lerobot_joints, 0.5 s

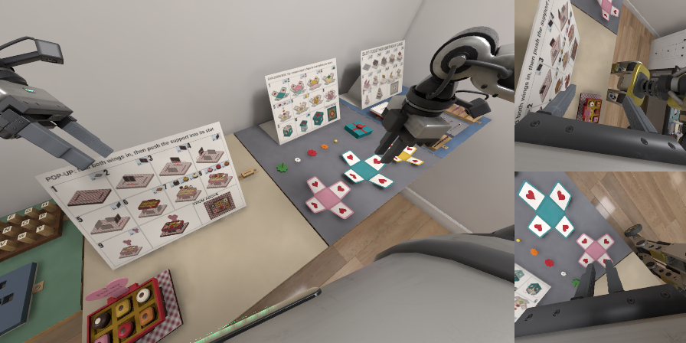R joints 89 100 -83 124 -86 95 -47, 290 -420 1060, 0 0 -100, -94 33 0, 20. L joints 88 49 -73 90 -53 100 156, 405 165 1147, -37 -49 -79, -86 -14 49, 85. Torso joints 485. Base. Head -20 50. Camera 112 -26 1354, 60 -22 -77, -34 -94 0
{"right_j1.pos": 89.3, "right_j2.pos": 99.6, "right_j3.pos": -83.1, "right_j4.pos": 123.6, "right_j5.pos": -86.4, "right_j6.pos": 95.1, "right_j7.pos": -46.7, "right_grip.pos": 18, "left_j1.pos": 88.0, "left_j2.pos": 48.8, "left_j3.pos": -73.4, "left_j4.pos": 90.1, "left_j5.pos": -52.9, "left_j6.pos": 99.8, "left_j7.pos": 155.5, "left_grip.pos": 78, "t1.pos": 485.1, "forward.pos": 0.0, "left.pos": 0.0, "turn_left.pos": 0.0, "pan.pos": -19.9, "tilt.pos": 50.1}

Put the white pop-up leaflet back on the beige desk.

{"right_j1.pos": 89.3, "right_j2.pos": 99.6, "right_j3.pos": -83.1, "right_j4.pos": 123.6, "right_j5.pos": -86.5, "right_j6.pos": 95.1, "right_j7.pos": -46.7, "right_grip.pos": 18, "left_j1.pos": 87.8, "left_j2.pos": 50.3, "left_j3.pos": -73.1, "left_j4.pos": 92.1, "left_j5.pos": -52.2, "left_j6.pos": 99.8, "left_j7.pos": 156.0, "left_grip.pos": 78, "t1.pos": 485.1, "forward.pos": 0.0, "left.pos": 0.0, "turn_left.pos": 0.0, "pan.pos": -19.7, "tilt.pos": 50.1}
